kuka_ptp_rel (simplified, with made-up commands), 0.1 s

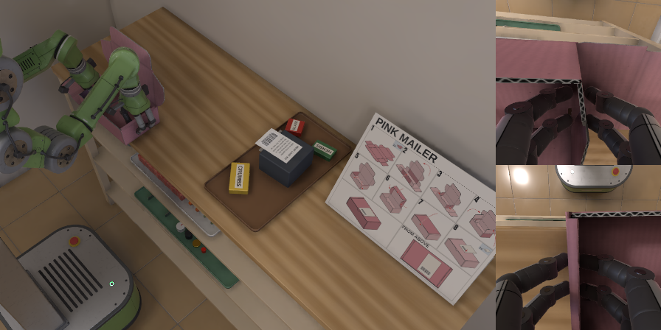R joints -17 -14 40 77 132 131 58, 436 -92 898, 0 0 -100, -3 100 0, 6, tips 18 -15 144, 18 6 139, -18 7 139, -18 -16 143. L joints -16 -20 23 100 137 109 73, 433 130 884, 28 6 -96, -5 100 5, 12, tips 18 14 147, 18 -14 147, -18 -14 147, -18 14 147. Torso joints 823. Base. Camera -73 -1092 2110, 42 43 -80, 71 -70 0

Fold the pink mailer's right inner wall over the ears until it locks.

R: PTP_REL {A1 -0.20, A2 0.12, A3 -0.19, A4 -0.05, A5 0.13, A6 -0.19, A7 0.33}
R: GRIP(28.9)
R: SET_thumb({thumb_x 0.0, thumb_y -6.0, thumb_z 1.1})
R: SET_index({index_x 0.0, index_y 8.8, index_z 3.6})
R: SET_middle({middle_x 0.0, middle_y 9.0, middle_z 3.2})
R: SET_ring({ring_x 0.0, ring_y -6.7, ring_z 1.2})
L: GRIP(0.0)
L: SET_index({index_x 0.0, index_y 1.3, index_z -1.1})
